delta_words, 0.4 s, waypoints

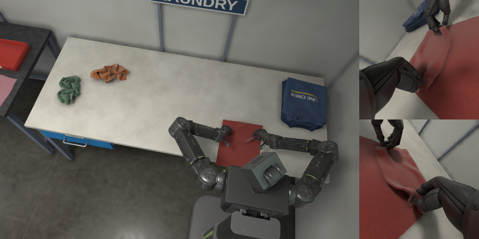R 534 1641 704, -3 100 8, -36 -8 93, 1, tips 14 38 102, 20 50 105, 4 53 106, -11 44 102, -23 46 92. L 341 1641 721, 6 100 6, -67 9 -74, 0, tips 14 -39 101, 13 -52 106, 3 -48 105, -10 -43 103, -23 -45 92. Base. Camera 2467, 2 89 45, 100 -2 0

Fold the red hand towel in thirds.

R right 1 near 2 tipaway 0 close 1t501512494i497489496m500491496r500502500l500501500 L left 2 near 2 tipaway 0t501488494i503517494m500506497r500498500l500499500
